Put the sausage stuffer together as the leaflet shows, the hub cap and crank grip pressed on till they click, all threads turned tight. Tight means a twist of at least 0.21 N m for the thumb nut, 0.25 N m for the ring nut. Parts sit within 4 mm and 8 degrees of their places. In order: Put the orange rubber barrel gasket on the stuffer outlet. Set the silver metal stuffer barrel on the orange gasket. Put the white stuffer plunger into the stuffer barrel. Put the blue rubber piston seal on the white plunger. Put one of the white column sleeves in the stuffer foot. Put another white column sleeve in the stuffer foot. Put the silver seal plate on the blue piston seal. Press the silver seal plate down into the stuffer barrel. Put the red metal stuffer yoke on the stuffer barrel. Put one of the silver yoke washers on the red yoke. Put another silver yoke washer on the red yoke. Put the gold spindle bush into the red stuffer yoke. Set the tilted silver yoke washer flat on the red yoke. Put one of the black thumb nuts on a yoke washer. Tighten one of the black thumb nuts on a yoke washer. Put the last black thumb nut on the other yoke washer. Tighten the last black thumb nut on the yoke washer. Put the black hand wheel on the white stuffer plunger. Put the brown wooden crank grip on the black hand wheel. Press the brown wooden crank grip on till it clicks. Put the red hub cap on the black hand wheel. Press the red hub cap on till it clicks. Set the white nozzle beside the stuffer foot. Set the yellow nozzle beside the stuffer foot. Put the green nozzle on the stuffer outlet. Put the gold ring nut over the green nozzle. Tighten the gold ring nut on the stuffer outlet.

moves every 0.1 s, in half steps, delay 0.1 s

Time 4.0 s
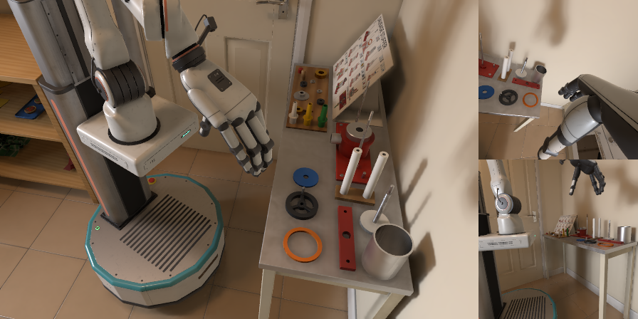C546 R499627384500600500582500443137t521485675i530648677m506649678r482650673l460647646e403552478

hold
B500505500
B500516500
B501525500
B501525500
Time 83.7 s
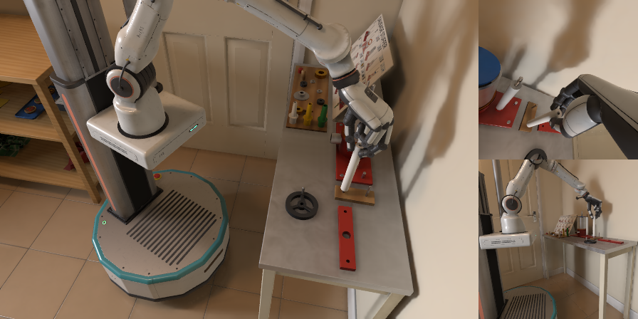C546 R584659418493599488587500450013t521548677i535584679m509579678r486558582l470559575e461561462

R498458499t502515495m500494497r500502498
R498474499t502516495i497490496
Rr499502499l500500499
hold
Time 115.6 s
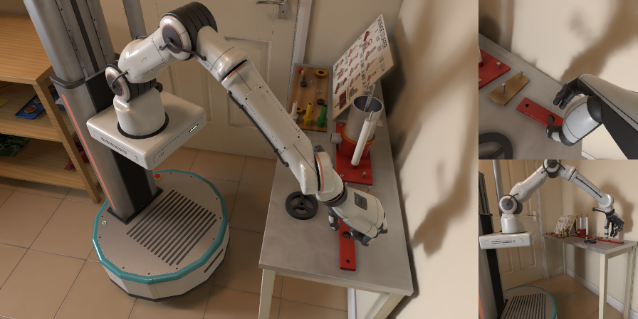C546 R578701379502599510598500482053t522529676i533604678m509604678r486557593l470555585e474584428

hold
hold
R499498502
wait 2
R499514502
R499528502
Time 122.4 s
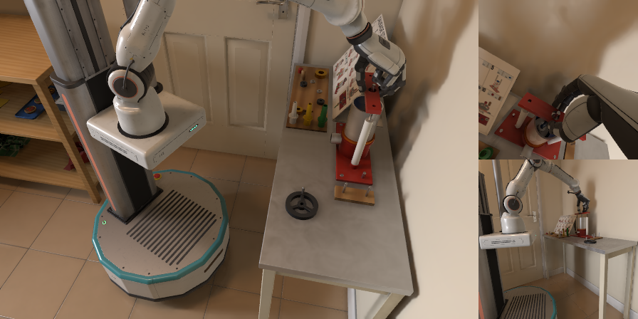C546 R603646466505599511598498479034t522538676i533593678m509594677r486560580l469559572e465563469

R497498498
R496506499
R496514499
R497510500
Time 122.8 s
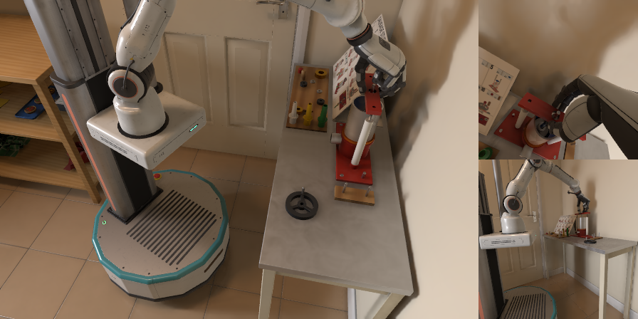C546 R603648466505599511598498479034t522538676i533593678m509594677r486560580l469559572e466563469

hold
hold
hold
hold
hold
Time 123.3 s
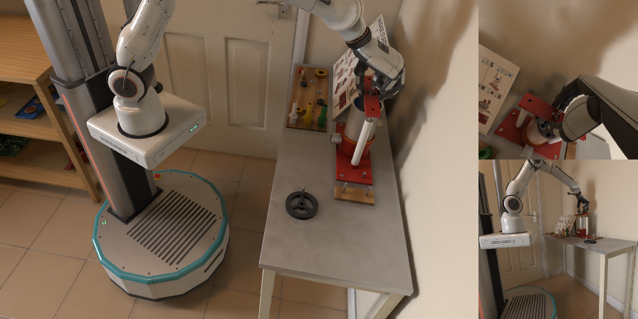C546 R603649466505599511598498479034t522538676i533593678m509594677r486560580l469559572e466563469

R497494498
hold
hold
R496496499
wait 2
R497512500
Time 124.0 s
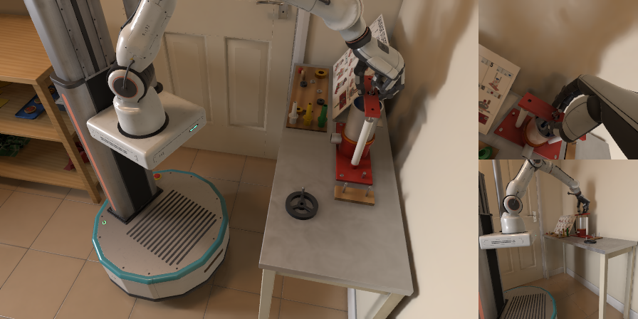C546 R603649466505599511598498479034t522538676i533593678m509594677r486560580l469559572e466563469

R497526500
R496530499
R496520499t502519495i499489497m500492498
R498508499500500500500t501506499i500496499m500497499
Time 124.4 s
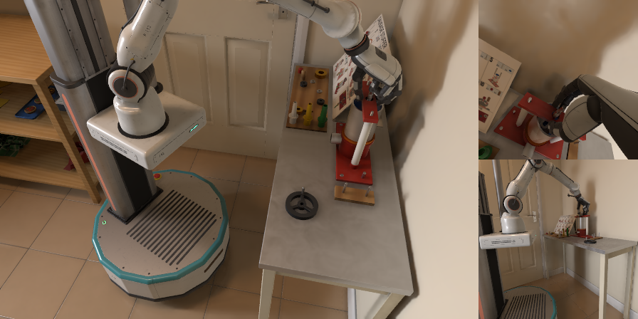C546 R603655466505599511598498479035t522538676i533593678m509594677r486560580l469559572e467564469

Rt500499500i500501500m500501500
Rt500499500
Rt500499500i500502500m500502500
Rt500498500i500502500m500502500
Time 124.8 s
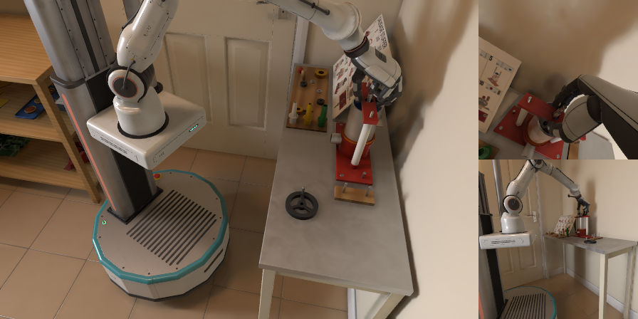C546 R603655466504599511598498479039t521536677i534595679m509596678r486560580l469559572e467564469

Rt500495500i500507500m500505500r500499502l500499502
R496498499i500505500r500496504
Rt500498500r500498508l501497507
Rr500499506l501498505
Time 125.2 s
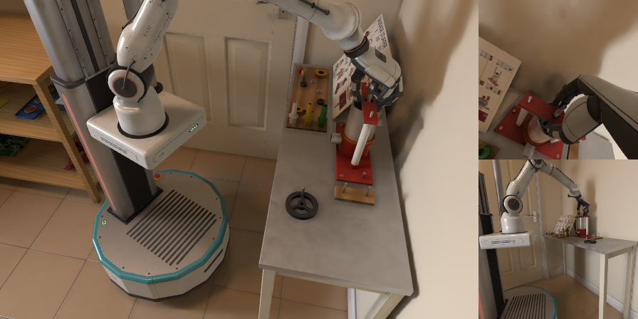C546 R603656466504599511598498479049t521531677i534601679m509601678r486557585l469557576e467564469

Rr500500504l501497505
Rr500500503l501498504
Rr500500503
Rr500500503l501500502
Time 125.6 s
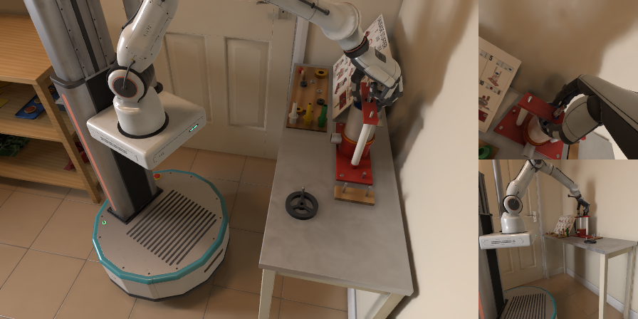C546 R603656466504599511598498479048t521531677i534601679m509601678r486557590l470554582e467564469

Rr500500503l500501502
R497494500r500500503
R497476500l500501502
R497454500
R498436499
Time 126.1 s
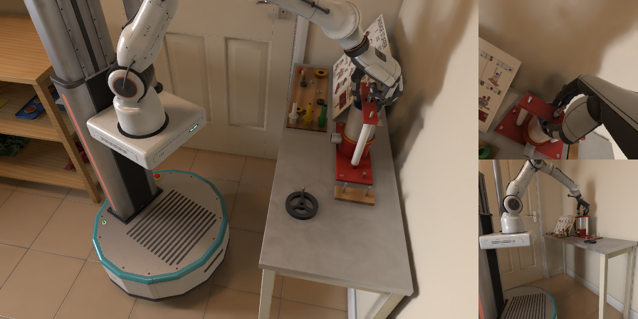C546 R603653466504599511598498479048t521531677i534601679m509601678r486557594l470555584e466563469

R498432499
R498438499
R496450499
R496472499
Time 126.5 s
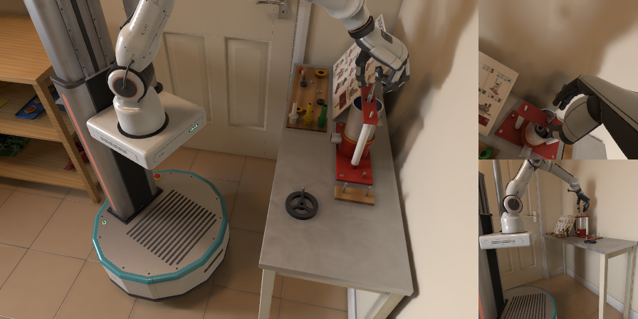C546 R603639466505599511598498479048t521531677i534601679m509601678r486557594l470555585e464562469

hold
hold
R497498500
hold
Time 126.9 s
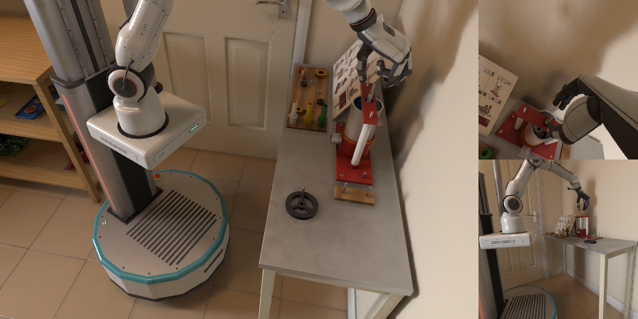C546 R603637466504599511598498479048t521531677i534601679m509601678r486557594l470555585e464562469

Rt500499500i500502500
Rt500489502i498514502m499489495
Rt500472502i495530502m498466467
Rt501465500i494539498m499465446
Rt500466496i492529496m499481447
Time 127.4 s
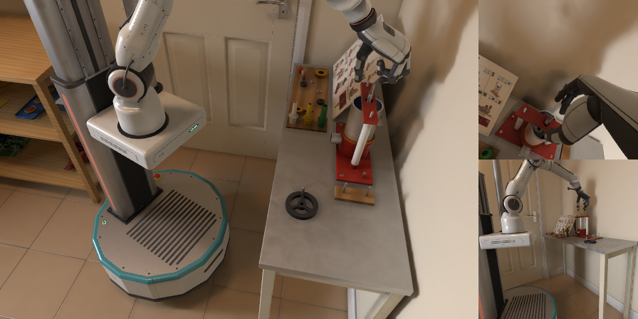C546 R603637466504599511598498479074t521505679i530633680m507567642r486557594l470555585e464562469

Ri494516496m502495465
Ri495505498
Rm501499493
hold
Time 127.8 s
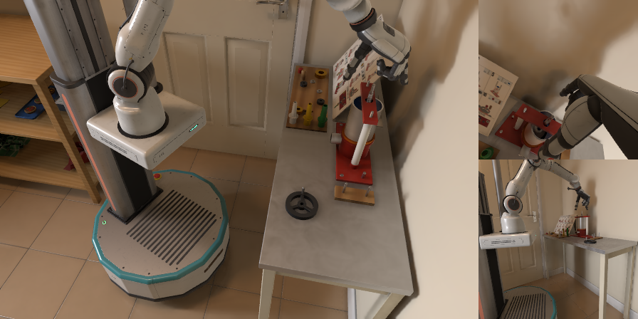C546 R603637466504599511598498479098t521484675i522646677m509562606r486557594l470555585e464562469

hold
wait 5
R489500527500496500500t500511502i499494501
R483504558497494500500t500517502i499489501
R477510581497494500500t500516501i500491500
